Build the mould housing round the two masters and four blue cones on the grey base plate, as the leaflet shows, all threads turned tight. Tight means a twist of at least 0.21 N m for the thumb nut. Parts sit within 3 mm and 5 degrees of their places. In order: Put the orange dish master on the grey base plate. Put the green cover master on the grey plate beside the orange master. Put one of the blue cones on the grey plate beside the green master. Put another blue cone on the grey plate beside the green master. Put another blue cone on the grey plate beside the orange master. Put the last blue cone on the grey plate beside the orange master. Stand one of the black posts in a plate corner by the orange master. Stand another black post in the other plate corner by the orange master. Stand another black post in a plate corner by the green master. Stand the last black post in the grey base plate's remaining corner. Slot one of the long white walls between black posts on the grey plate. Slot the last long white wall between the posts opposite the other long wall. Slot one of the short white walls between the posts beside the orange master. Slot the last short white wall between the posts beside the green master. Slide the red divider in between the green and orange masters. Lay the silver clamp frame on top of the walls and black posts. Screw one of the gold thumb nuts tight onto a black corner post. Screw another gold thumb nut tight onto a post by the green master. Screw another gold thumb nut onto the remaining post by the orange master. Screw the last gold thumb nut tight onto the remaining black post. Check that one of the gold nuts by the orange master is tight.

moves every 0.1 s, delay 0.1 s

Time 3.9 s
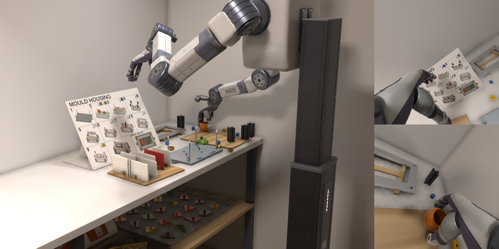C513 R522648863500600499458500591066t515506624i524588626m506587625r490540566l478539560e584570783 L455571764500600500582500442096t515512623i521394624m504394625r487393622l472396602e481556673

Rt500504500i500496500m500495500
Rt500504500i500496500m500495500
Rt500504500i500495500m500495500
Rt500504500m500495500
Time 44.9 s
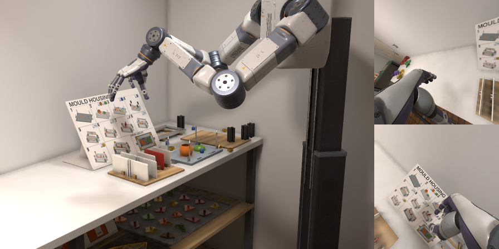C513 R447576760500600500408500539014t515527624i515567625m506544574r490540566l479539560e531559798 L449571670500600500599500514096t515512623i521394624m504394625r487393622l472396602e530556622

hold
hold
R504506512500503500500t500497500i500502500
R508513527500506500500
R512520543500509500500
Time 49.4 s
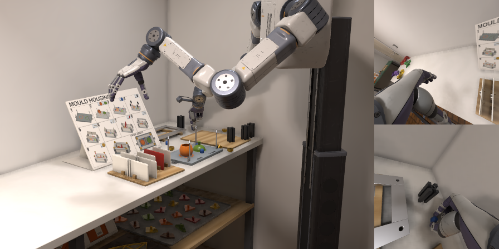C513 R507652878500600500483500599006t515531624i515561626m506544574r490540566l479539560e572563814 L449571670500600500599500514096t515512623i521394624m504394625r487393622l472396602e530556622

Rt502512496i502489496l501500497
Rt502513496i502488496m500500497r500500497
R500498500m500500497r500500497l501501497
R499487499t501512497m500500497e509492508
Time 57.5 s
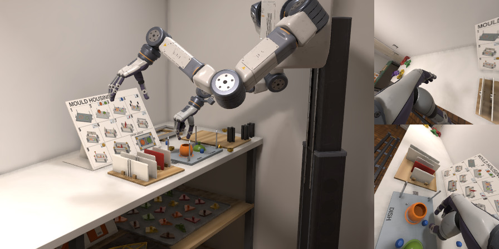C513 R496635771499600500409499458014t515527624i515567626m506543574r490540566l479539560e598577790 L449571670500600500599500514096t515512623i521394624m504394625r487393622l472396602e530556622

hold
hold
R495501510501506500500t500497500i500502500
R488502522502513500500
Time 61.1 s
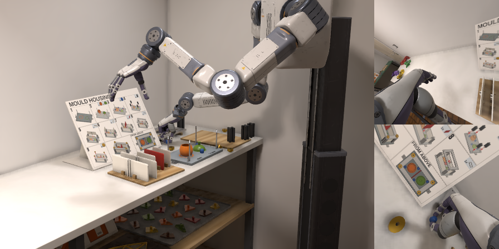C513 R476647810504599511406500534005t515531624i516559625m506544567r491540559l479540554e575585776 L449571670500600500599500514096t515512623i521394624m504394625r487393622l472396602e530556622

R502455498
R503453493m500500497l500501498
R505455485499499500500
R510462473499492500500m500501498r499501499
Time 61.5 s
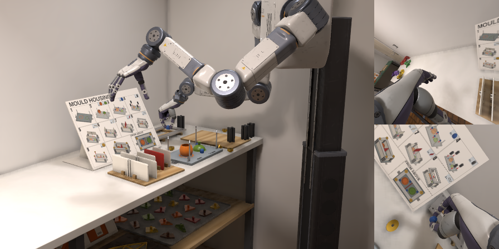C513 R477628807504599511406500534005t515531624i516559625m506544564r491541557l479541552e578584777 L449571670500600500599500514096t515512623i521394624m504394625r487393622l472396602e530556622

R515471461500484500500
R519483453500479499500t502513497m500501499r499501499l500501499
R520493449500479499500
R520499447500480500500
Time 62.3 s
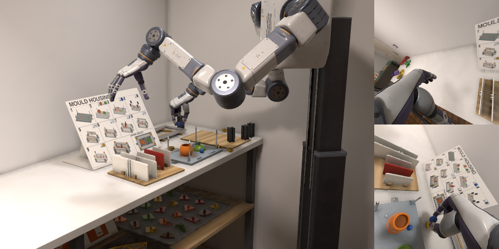C513 R492620768497599513402500481006t516531624i516559626m506545563r490543556l478542551e598581777 L449571670500600500599500514096t515512623i521394624m504394625r487393622l472396602e530556622

R519514453499479500500t501512496i501489496
R515524462499484500500i502488496
R511532472499491500500
R506539483500496499500t501510497i502490497
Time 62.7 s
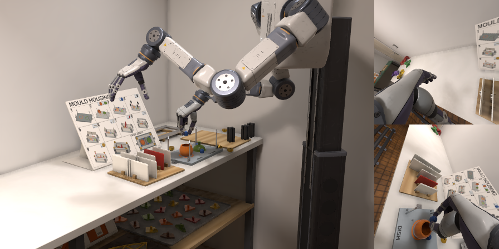C513 R499629751494599511409500459006t516531624i516559626m507545563r490543556l478542551e602580777 L449571670500600500599500514096t515512623i521394624m504394625r487393622l472396602e530556622

R503542491t500506498i500493498e497500502
R501537496t500505499i500495499m500499501r500499501l500500501e495500506
R500528500t500506498i500493498
R500515501t500508498i501492497
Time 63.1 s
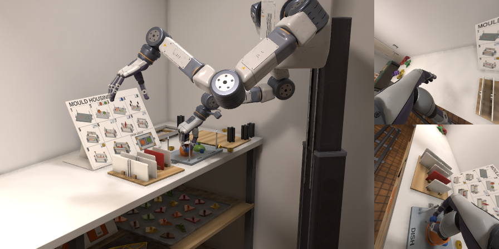C513 R499644749495599512409501458006t516531624i516560626m507545564r490543557l478542552e600581778 L449571670500600500599500514096t515512623i521394624m504394625r487393622l472396602e530556622

R500505500t500505499i501494498
Rm500500501r500500501l501499501
hold
Rm500500502
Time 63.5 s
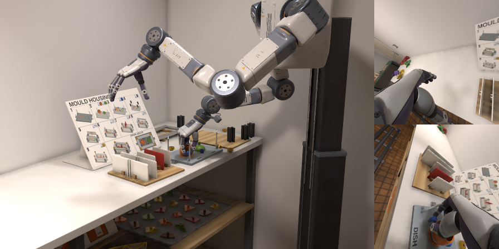C513 R499645749495599512409500458006t516530624i516559626m507544565r490542558l478541553e600581778 L449571670500600500599500514096t515512623i521394624m504394625r487393622l472396602e530556622

R501500500500500501500
R502501500
R502504500500500501500
R500505500
R500506500
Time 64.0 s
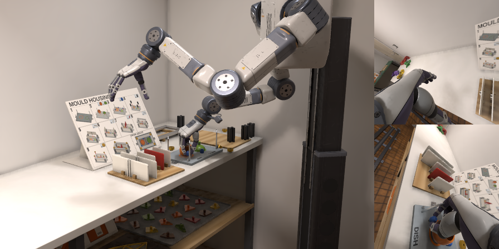C513 R500646749494599512409499458006t516530624i516559626m507544566r490542558l479541553e601581777 L449571670500600500599500514096t515512623i521394624m504394625r487393622l472396602e530556622

R499505500
R500506500
R500505500
R500503500
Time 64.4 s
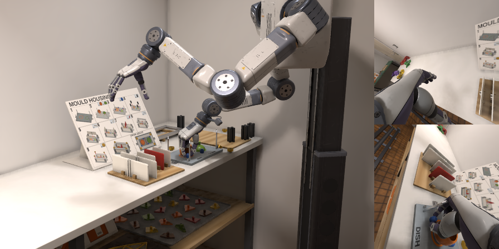C513 R500649749494599512409499458006t516530624i516559626m507544566r490542558l479541553e600581777 L449571670500600500599500514096t515512623i521394624m504394625r487393622l472396602e530556622

hold
hold
Rt500505499i501496499
R500499500t500502500i500499500
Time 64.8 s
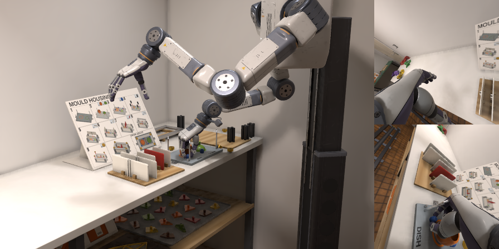C513 R500649749494599512409499458007t516530624i516559626m507544566r490542558l479541553e600581777 L449571670500600500599500514096t515512623i521394624m504394625r487393622l472396602e530556622

Rt500499500i500501500
Rt500497500i499503500
Rt500495500i499505500
Rt500495500i499507500m500500502r500498503l500499502
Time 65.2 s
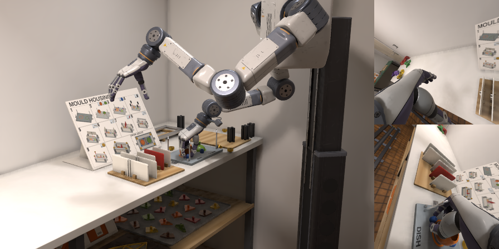C513 R500649749494599512409499458011t515528624i515562626m507544566r490542558l479541553e600581777 L449571670500600500599500514096t515512623i521394624m504394625r487393622l472396602e530556622

Rt500498500r500498504
Rm500498505r500499502l500499505
Rt500501500r500500502
Rm500499504r500500502l501499504
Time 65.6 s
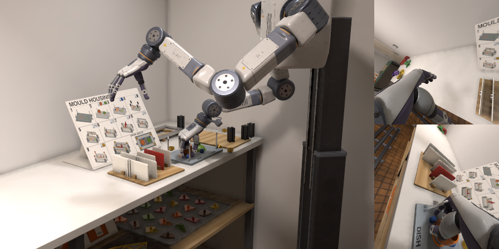C513 R500649749494599512409499458015t515525624i515568626m507543570r490541561l478539557e600581777 L449571670500600500599500514096t515512623i521394624m504394625r487393622l472396602e530556622

R500499500l500500502
Rm500500502r500500502
Rm499501502r500500502l500500501
Rr500500502
Rr500500502
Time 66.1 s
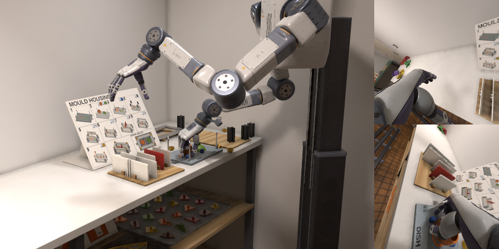C513 R500648749494599512409499458015t515526625i515568626m506543573r490541565l478539559e600581777 L449571670500600500599500514096t515512623i521394624m504394625r487393622l472396602e530556622

R500498500
R500489500
R500480500
R500476500
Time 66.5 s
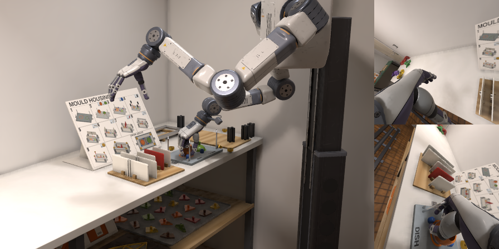C513 R500644749494599512409499458015t515526625i515568626m506543574r490541566l478539560e601580778 L449571670500600500599500514096t515512623i521394624m504394625r487393622l472396602e530556622

R500479500
R500488500
R500496500
hold
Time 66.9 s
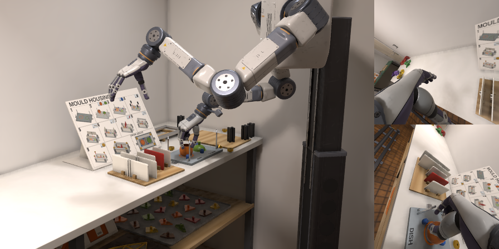C513 R500638749494599512409499458015t515526625i515568626m506543574r490541566l478539560e602580779 L449571670500600500599500514096t515512623i521394624m504394625r487393622l472396602e530556622

hold
Rt499499500i500501500m500500501
Rt499491502i500511502m500501510
Rt499478501i502523501m499514535
Rt500469500i506531499m498537548
Rt501470497i506525497m498558540
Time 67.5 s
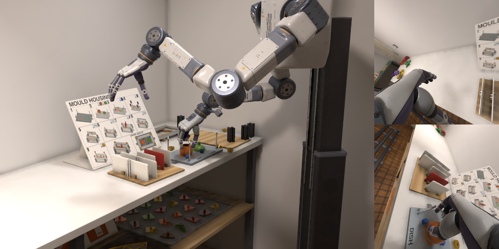C513 R500638749494599512409499458038t514512626i516584628m505547596r490541566l478539560e602580779 L449571670500600500599500514096t515512623i521394624m504394625r487393622l472396602e530556622

Ri506516497m501545518
Ri504507498m502528502
Rm502512499
hold
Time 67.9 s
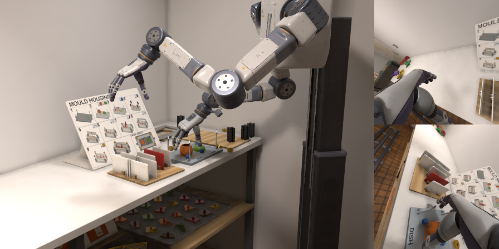C513 R500638749494599512409499458096t515488623i523606624m506601625r490541566l478539560e602580779 L449571670500600500599500514096t515512623i521394624m504394625r487393622l472396602e530556622

R500492500t500511501i501489501m500487500
R500478501i500488500m500488500
R500467511500503500500t500515501i500489500m500488500
R499464527499507500500t500512500i500490499m500488500
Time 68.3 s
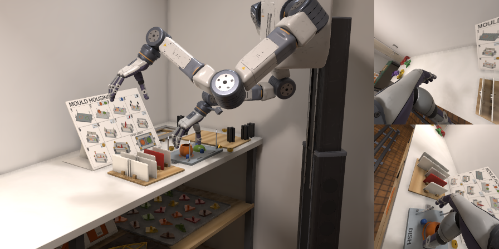C513 R500633749494599511409499458081t515498624i524593626m506593625r490541566l478539560e602579780 L449571670500600500599500514096t515512623i521394624m504394625r487393622l472396602e530556622

R497472543498512500500t500513500i500487500m500488500
R496486558498516500500t499513500i500487500m500488500
R495497566498518500500t500502500i500499500m501500500
R495500568498518500500t500505500i500499500m500498500r500500499l501500499e503494510
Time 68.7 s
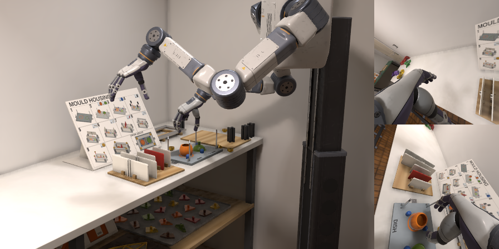C513 R499623769496599510403498476052t515513624i524580625m506580625r490541566l478539560e605576787 L449571670500600500599500514096t515512623i521394624m504394625r487393622l472396602e530556622

R495500568499518500500i500495500m500495500r500499500l501500500
R496501568499519500500i500495500m500495500
R495500568499519501500t500504500i500495500m500496500r500500501
R495500567498518501500t500504500i500499500
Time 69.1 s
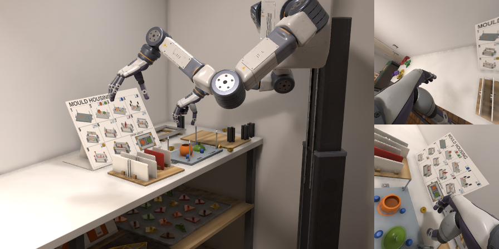C513 R497624797498600508400498503047t515515624i524577625m506577625r490540566l479539559e603574791 L449571670500600500599500514096t515512623i521394624m504394625r487393622l472396602e530556622

R495500567498518500500t500509499i500497500m500496499r500501498l500501498
R496500567499518500500t500501500i500499500m500498500r500500499l499500500
R496500568499519500500m501500500r499500500l500500501
R496500567499519500500m500501500r500500501l500500501
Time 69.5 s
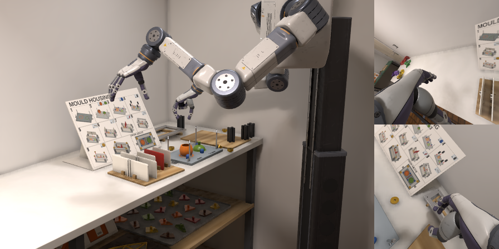C513 R495624825499600505404498528039t515521624i524575625m506574625r490540565l479539559e597573796 L449571670500600500599500514096t515512623i521394624m504394625r487393622l472396602e530556622

R495500567499518500500m500501500r500500501
R495500567499518500500
R495500567499518500500
R496500567499518500500
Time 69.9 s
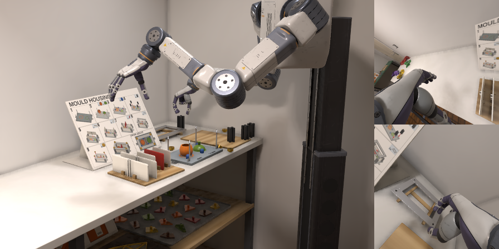C513 R493624853500600502415499553042t515518624i524575625m506575625r490540566l479539560e585571803 L449571670500600500599500514096t515512623i521394624m504394625r487393622l472396602e530556622

R496501566499518500500
R496503565499519501500
R496509551500515500500
R498518528500508500500
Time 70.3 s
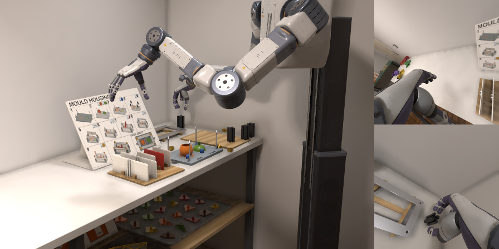C513 R491624880499600499432500573042t515518624i524575625m506575625r490540566l479539560e569565811 L449571670500600500599500514096t515512623i521394624m504394625r487393622l472396602e530556622

R499519510
R500510502
R500502500
hold
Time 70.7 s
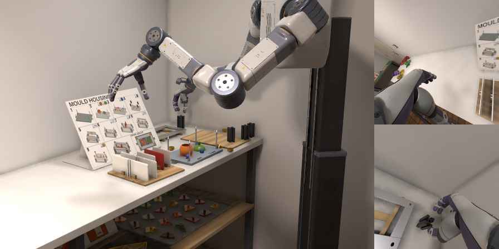C513 R491630885499600499435500576042t515518624i524575625m506575625r490540566l479539560e565564811 L449571670500600500599500514096t515512623i521394624m504394625r487393622l472396602e530556622

hold
hold
R500511500501499500500
R500521500
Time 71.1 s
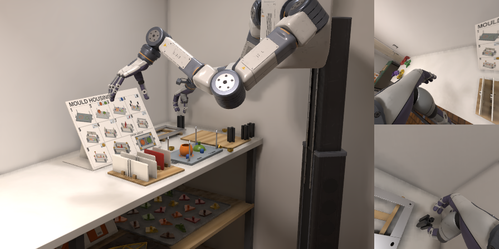C513 R491632885500600500434500575042t515518624i524575625m506575625r490540566l479539560e565564811 L449571670500600500599500514096t515512623i521394624m504394625r487393622l472396602e530556622

R500524499
R499520500t500505500i500495500m500495500
R500513500
Rt500505500m500495500
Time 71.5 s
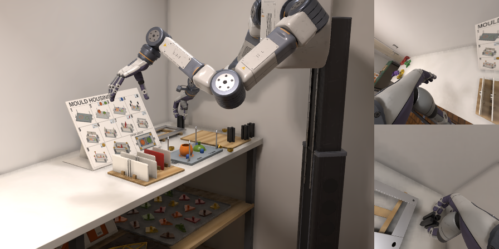C513 R491640885500600500434500575035t515522624i524572625m506572625r490540566l479539560e560564810 L449571670500600500599500514096t515512623i521394624m504394625r487393622l472396602e530556622

Rt500504500i500495500m500495500
R500500500t500504500m500495500
Rt500504500i500495500m500495500
Rt500504500i500495500m500495500
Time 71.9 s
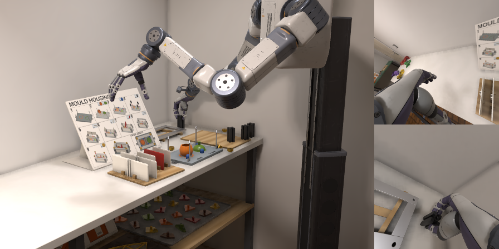C513 R491640885500600500434500575026t515526625i524567625m506566625r490540566l479539560e560564810 L449571670500600500599500514096t515512623i521394624m504394625r487393622l472396602e530556622

R500500500500500499500t499500500i500495500m500500499
Rt500506499i500498500m500498499
Rt501515496i499495498m500494497r500500497l500500498
Rt503524493i499492497m499490497
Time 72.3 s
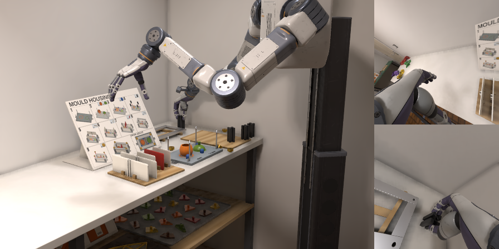C513 R491640885500600500434500575024t515526625i524565626m506566625r490540566l479539559e560564810 L449571670500600500599500514096t515512623i521394624m504394625r487393622l472396602e530556622

Rt503523492i498490496m499489496r500500497l501500497
Rt502523493i498489497m499488496r500500497
R500498500r500500497l501501498
R500487497t502522493r500500497l501500498
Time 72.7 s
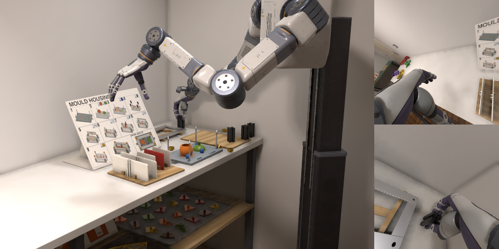C513 R491640885500600500434500575022t515528624i523565625m506565625r490540562l479540556e560564810 L449571670500600500599500514096t515512623i521394624m504394625r487393622l472396602e530556622

R500477491r500500497l500500498
R502476474500499500500
R504481456500497500500r500501497l500500498
R506487446500497500500
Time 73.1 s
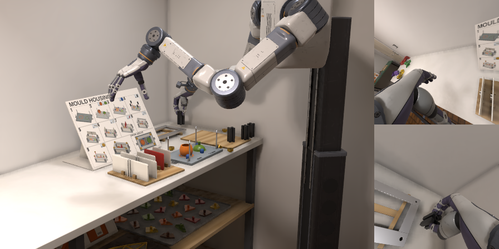C513 R492631875500600501433500574022t515528624i523565625m506565625r490540559l479540554e572569806 L449571670500600500599500514096t515512623i521394624m504394625r487393622l472396602e530556622

R505490444500497500500l500501498
R504492443499497500500
R503492444499497500500r499501499
R504492444499497500500
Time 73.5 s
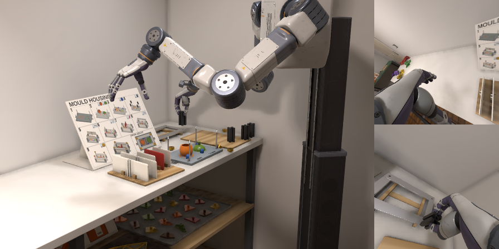C513 R494627852500600501430499571022t515528624i523565625m506565625r490541557l478541552e584576795 L449571670500600500599500514096t515512623i521394624m504394625r487393622l472396602e530556622

R504492443l500501499
R504491443499498500500t501522493r500501499
R503491443499497500500
R503491444500497500500
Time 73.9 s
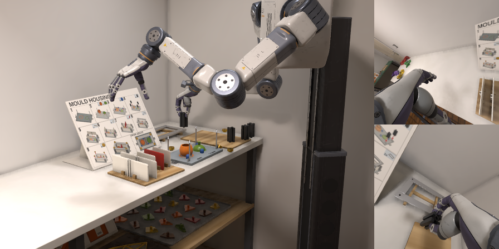C513 R495623828500600501428499569022t515528624i523565625m506565625r490542556l478542551e591581783 L449571670500600500599500514096t515512623i521394624m504394625r487393622l472396602e530556622

R503492444500497499500e516503484
R504492445499497499500e517497497
R504491444499497500500e516497499
R504491444499497500500e512498498
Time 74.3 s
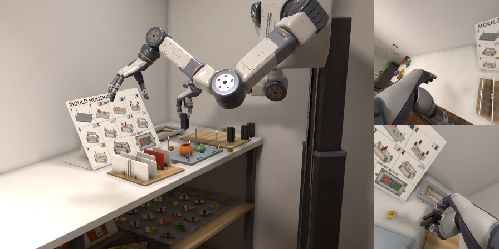C513 R497619805500600501425499566022t515528624i523565625m506565625r490542556l478542551e598581778 L449571670500600500599500514096t515512623i521394624m504394625r487393622l472396602e530556622

R504492444499497500500e508498499
R504491443500497500500e504498503
R504492444500497499500e500500499
R504492445499497499500e495502499
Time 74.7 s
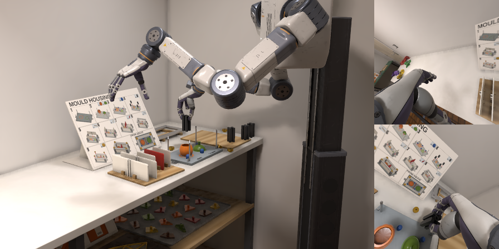C513 R499616781500600501422499563022t515528624i523565625m506565625r490542556l478542551e600581778 L449571670500600500599500514096t515512623i521394624m504394625r487393622l472396602e530556622

R503491445499497500500e492503495
R504491445e488504497
R504491444499497500500e485506492
R504491445e481506493
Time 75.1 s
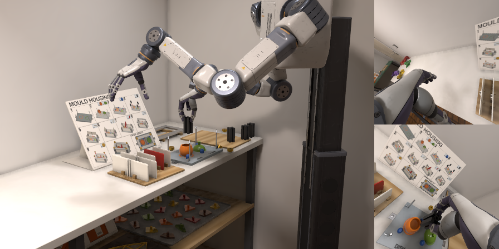C513 R501612758499600501420499560022t515528624i523565625m506565625r490542556l478542551e596582776 L449571670500600500599500514096t515512623i521394624m504394625r487393622l472396602e530556622

R503492448500497499500e478506493
R502499460e483504494
R502507476e490502499
R501507489499499500500e495501503
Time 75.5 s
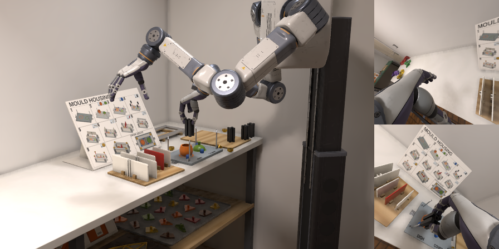C513 R502611741500600501419499558022t515528624i523565625m506565625r490542556l478542551e589584773 L449571670500600500599500514096t515512623i521394624m504394625r487393622l472396602e530556622

R500503497
hold
hold
hold
R500502500501500500500
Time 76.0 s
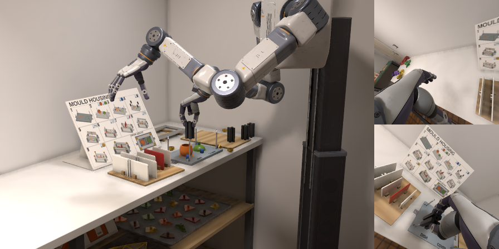C513 R502612741500600500418500558022t515528624i523565625m506565625r490542556l478542551e588584774 L449571670500600500599500514096t515512623i521394624m504394625r487393622l472396602e530556622

R499504500502499501500
R499505500502499501500
R500505500
R500504500
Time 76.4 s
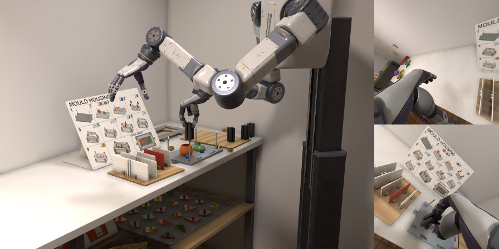C513 R501614741499600502418498557022t515528624i523565625m506565625r490542556l478542551e589584774 L449571670500600500599500514096t515512623i521394624m504394625r487393622l472396602e530556622

R500504500
R500505500
R500505500
R500503500
